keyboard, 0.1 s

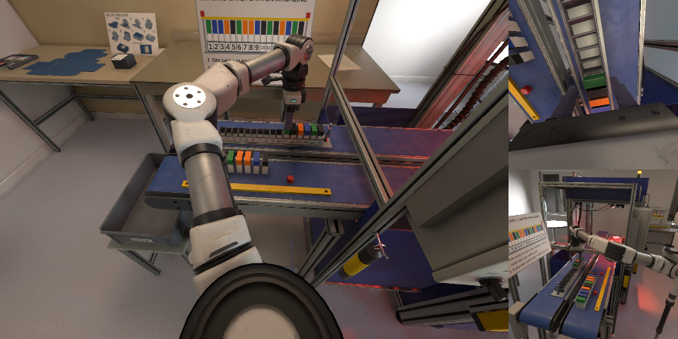R 119 400 587, 0 100 -1, 6 1 100, 62. Base. Camera 1393, 0 75 66, 100 0 0

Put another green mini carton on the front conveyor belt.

> f8
